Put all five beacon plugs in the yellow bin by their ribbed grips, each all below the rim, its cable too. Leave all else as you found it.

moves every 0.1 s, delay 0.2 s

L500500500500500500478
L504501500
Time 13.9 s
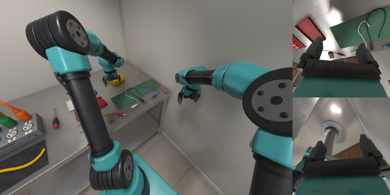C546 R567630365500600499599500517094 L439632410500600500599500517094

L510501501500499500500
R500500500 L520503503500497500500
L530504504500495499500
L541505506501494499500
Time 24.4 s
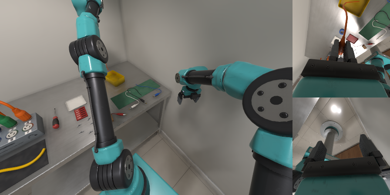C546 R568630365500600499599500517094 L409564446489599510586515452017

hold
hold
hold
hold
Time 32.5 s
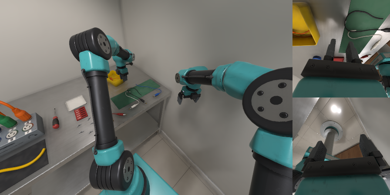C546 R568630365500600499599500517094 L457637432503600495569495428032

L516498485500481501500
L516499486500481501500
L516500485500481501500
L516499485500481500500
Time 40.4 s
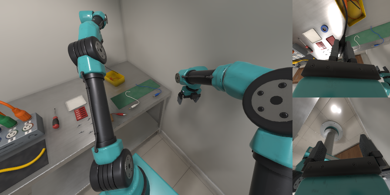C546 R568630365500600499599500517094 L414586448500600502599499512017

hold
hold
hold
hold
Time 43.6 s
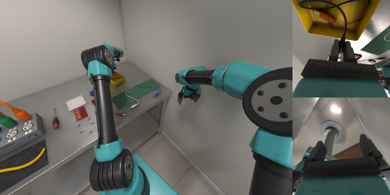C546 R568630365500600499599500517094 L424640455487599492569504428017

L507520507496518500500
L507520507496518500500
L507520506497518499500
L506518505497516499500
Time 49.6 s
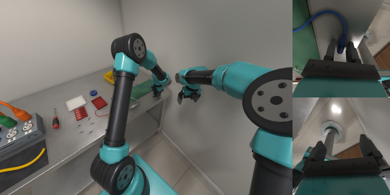C546 R568630365500600499599500517094 L525663414500600500562500422031

hold
hold
hold
hold
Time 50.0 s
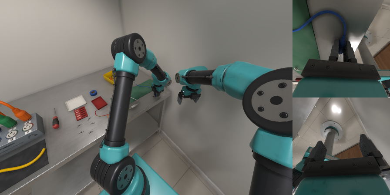C546 R568630365500600499599500517094 L525663414500600500562500422017

hold
L499497500
L499493500500501500500
L497487500500502500500
L495482501501503500500
L491475502501504500500
L488471502501506500500
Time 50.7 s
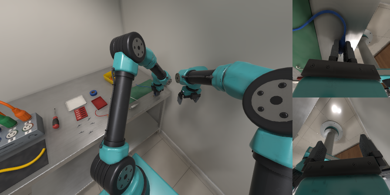C546 R568630365500600499599500517094 L524659414500600500561500420017

L484466502502507500500
L481462503502508500500
L477460505502510500500
L474460506502511500500
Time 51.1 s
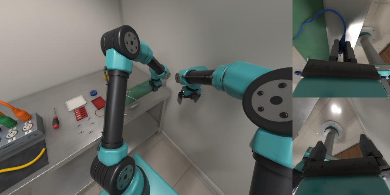C546 R568630365500600499599500517094 L518646415501600503553502415017

L472461507502510500500
L470463509502510501500
L468465510502511501500
L467466511502511501500
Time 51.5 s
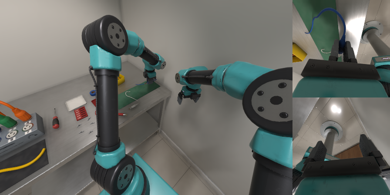C546 R568630365500600499599500517094 L506628418502600506538505408017

L465467512503511501500
L465468513503511501500
L464470514503510501500
L463471515502510501500
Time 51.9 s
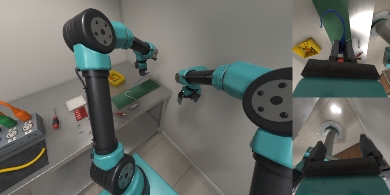C546 R568629365500600499599500517094 L491613423502600510522509403017

L462472516502511501500
L462474516503511501500
L461475517503510501500
L461477518503510502500
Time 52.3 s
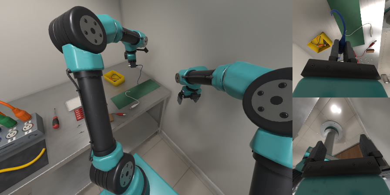C546 R568630365500600499599500517094 L474600430503599513505513401017

L460479519503511502500
L459480519503511502500
L459482519503510501500
L458484519503510502500
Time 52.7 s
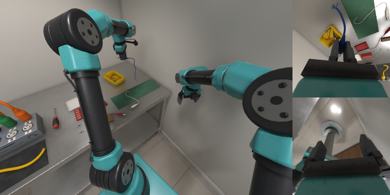C546 R568630365500600499599500517094 L456590438503599517488517402017

L457487519503510502500
L457488518503510502500
L457491517502510502500
L459493516502510502500
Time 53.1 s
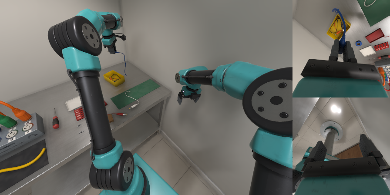C546 R568630365500600499599500517094 L438583446504598520473521406017

L463495514503509502500
L468496511503507502500
L474498509502505502500
L479500506501504501500
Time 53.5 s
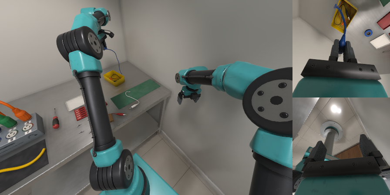C546 R568630365500600499599500517094 L420580452505597524459523412017

L486500504501503500500
L491500502501502500500
L496500501
hold
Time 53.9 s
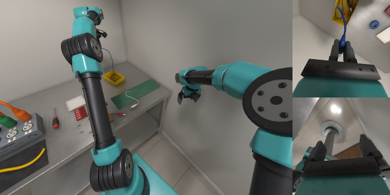C546 R568630365500600499599500517094 L412580455505597525454524415017

hold
hold
hold
hold
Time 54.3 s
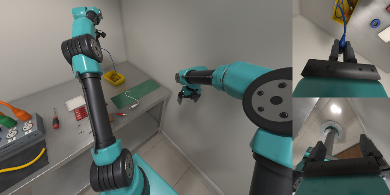C546 R568630365500600499599500517094 L411580455505597525453525415017

hold
hold
hold
hold
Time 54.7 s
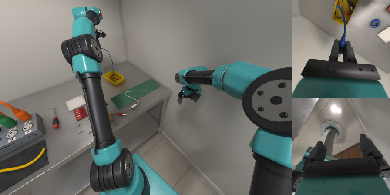C546 R568630365500600499599500517094 L411580455505597525453525415017

hold
hold
L498502500500501501500
L495505500499501501500
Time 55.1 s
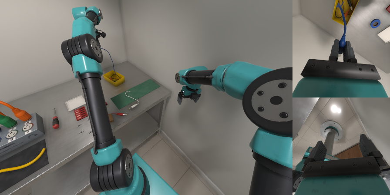C546 R568630365500600499599500517094 L411580455505597525453525415017

L490510499499501501500
L485514498499502501500
L482520497499502501500
L482526497498503502500
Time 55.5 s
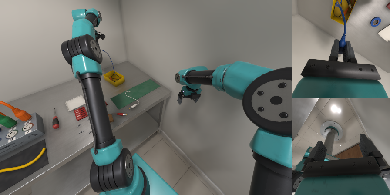C546 R568629365500600499599500517094 L407584455504597524451523416017

L484529496498503503500
L487533495497503503500
L491536496497504503500
L495539498497504503500
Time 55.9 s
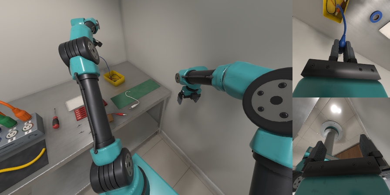C546 R568630365500600499599500517094 L400597453502598521447518417017

L501538499497504503500
L506538501497503503500
L510536503497503503500
L513534505497503503500
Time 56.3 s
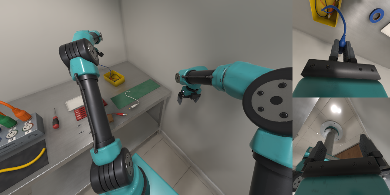C546 R568630365500600499599500517094 L401616453498599515441511420017

L515533507497502502500
L516531509497502502500
L516530510497502502500
L517528511497501502500
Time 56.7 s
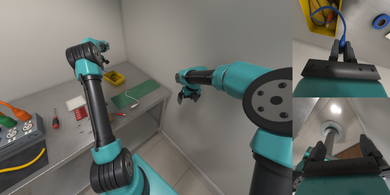C546 R568630365500600499599500517094 L406629456495599511438506422017

L516526512498501502500
L516525513498501502500
L515525514498501501500
L515524514498501501500
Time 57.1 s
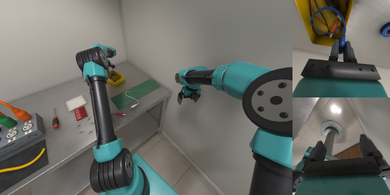C546 R568630365500600499599500517094 L413641461492599507436501423017

L513523515498500501500
L512522516498500501500
L510519514499500502500
L509516512
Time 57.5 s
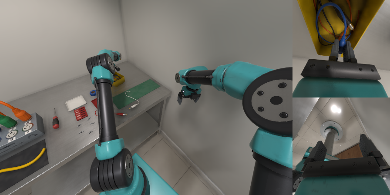C546 R568630365500600499599500517094 L419651467491600504436497423017

L506511509
L504507506499500500500
L502503502
hold
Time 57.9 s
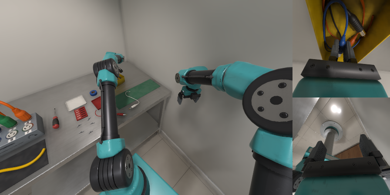C546 R568629365500600499599500517094 L422656471490599503436496423017

hold
hold
L500500500500500500513
hold
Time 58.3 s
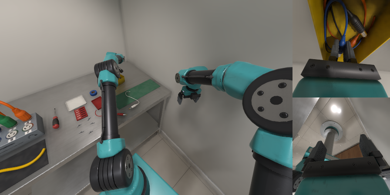C546 R568630365500600499599500517094 L422656471490599503436495423017

hold
hold
hold
L501495498
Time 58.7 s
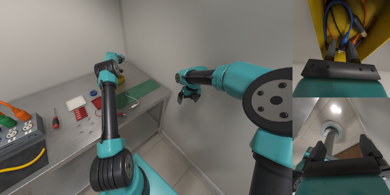C546 R568630365500600499599500517094 L422656471490599503436495423030

L504489495500499500500
L508481488500497500500
L512477480500494499503
L517475472501489499500
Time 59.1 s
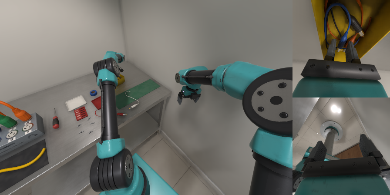C546 R568630365500600499599500517094 L424652469490599502438495422030

L522478466501485499500
L525481463501483498500
L525485461501482498500
L525489459501482498500
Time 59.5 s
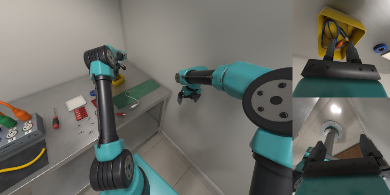C546 R568630365500600499599500517094 L433642455491600502455498411033

L525491459501481498500
L526492458501481498500
L526494459501482498500
L526496459500481498500
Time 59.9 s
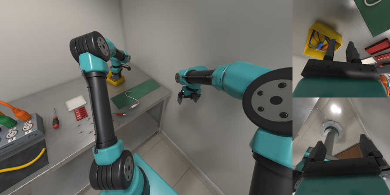C546 R568630365500600499599500517094 L445638436493600502482501402033

L526497459500481497500
L525498458500482498500
L526499457500481498500
L526502458500481498500
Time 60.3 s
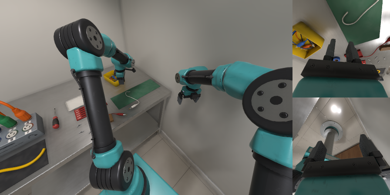C546 R568630365500600499599500517094 L457636415495600501514502401033

L526503459500481498500
L526505459500481498500
L525508460500482498500
L523513463499483498500
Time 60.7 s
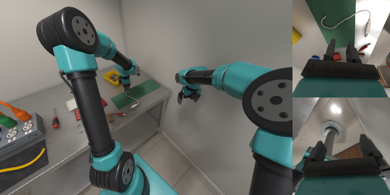C546 R568630365500600499599500517094 L469638397497600501542502409033

L520517467499484498500
L516519474499487498500
L512518482500490499500
L507514490500494499500
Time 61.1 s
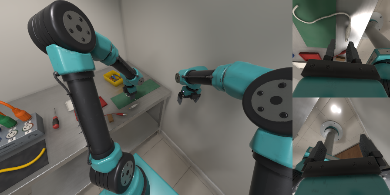C546 R568629365500600499599500517094 L476644385499600500560500420033

L503509495
L500505499
hold
L500500500
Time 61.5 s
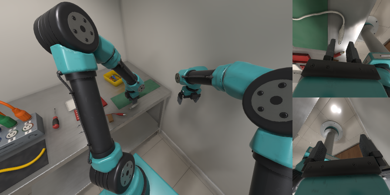C546 R568630365500600499599500517094 L478649382500600500564500423033

hold
L500501500
L500505500
L500511500
L500518500
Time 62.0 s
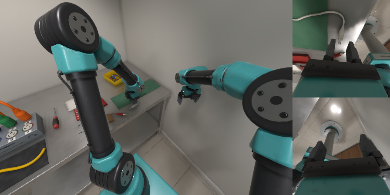C546 R568630365500600499599500517094 L478650382500600500564500423033

L501524500
L501524500
L500521500
L500515500
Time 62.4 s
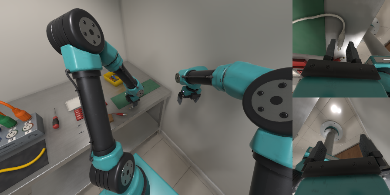C546 R568630365500600499599500517094 L478659382500600500564500423033

L500509500
hold
L500501500
hold
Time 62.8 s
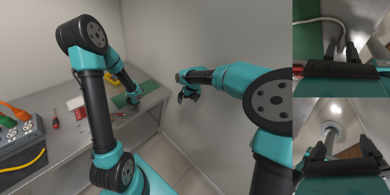C546 R568630365500600499599500517094 L478664382500600500564500423033

L500500500500500500468
hold
hold
hold
hold
